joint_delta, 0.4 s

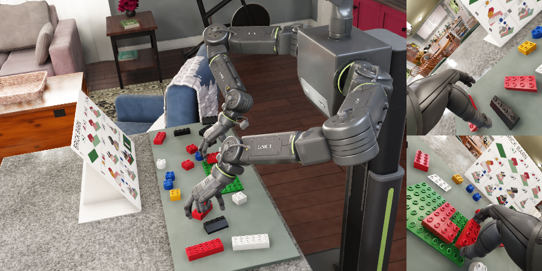R joints 94 33 -120 126 37 -74 109, 443 -76 55, 0 0 -100, 100 1 0, 58, tips 13 4 104, 19 75 105, 5 75 105, -9 36 47, -18 35 43. L joints 103 57 -122 112 50 -50 73, 542 245 93, 0 0 -100, -100 1 0, 77, tips 13 6 104, 20 -84 105, 6 -84 105, -8 -34 56, -18 -33 50. Torso joints 812. Base. Camera 670 1156 853, -13 -86 -50, -97 21 -9

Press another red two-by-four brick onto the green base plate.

R491493498494494499505485t501522498i499490500m500488498r500500500l500500500 L501500499500499500501499t500500500i500501500m500500500r500500500l500500500 B500500500
